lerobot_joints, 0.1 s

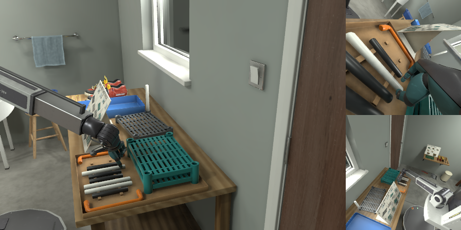R joints 33 72 205 38 -87 -143, 630 -238 36, 31 4 -95, -12 99 0, 7, tips 15 29 122, 15 66 122, 6 36 86, -9 31 78, -18 33 70. Torso joints 702. Base. Camera 618 -1507 738, 19 91 -36, 98 -21 -2
{"j1.pos": 33.0, "j2.pos": 72.0, "j3.pos": 205.1, "j4.pos": 38.4, "j5.pos": -87.4, "j6.pos": -143.2, "grip.pos": 8, "thumb_x.pos": 14.7, "thumb_y.pos": 28.8, "thumb_z.pos": 121.7, "index_x.pos": 15.5, "index_y.pos": 66.0, "index_z.pos": 122.4, "middle_x.pos": 6.2, "middle_y.pos": 36.4, "middle_z.pos": 86.4, "ring_x.pos": -8.6, "ring_y.pos": 31.0, "ring_z.pos": 78.4, "little_x.pos": -18.4, "little_y.pos": 32.6, "little_z.pos": 70.2, "t1.pos": 702.1, "forward.pos": 0.0, "left.pos": 0.0, "turn_left.pos": 0.0}

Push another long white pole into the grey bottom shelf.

{"j1.pos": 32.9, "j2.pos": 71.3, "j3.pos": 207.1, "j4.pos": 38.5, "j5.pos": -86.8, "j6.pos": -143.6, "grip.pos": 8, "thumb_x.pos": 14.8, "thumb_y.pos": 28.6, "thumb_z.pos": 121.7, "index_x.pos": 15.3, "index_y.pos": 65.9, "index_z.pos": 122.5, "middle_x.pos": 6.2, "middle_y.pos": 36.5, "middle_z.pos": 86.6, "ring_x.pos": -8.9, "ring_y.pos": 30.9, "ring_z.pos": 77.9, "little_x.pos": -18.1, "little_y.pos": 32.8, "little_z.pos": 70.6, "t1.pos": 702.1, "forward.pos": 0.0, "left.pos": 0.0, "turn_left.pos": 0.0}
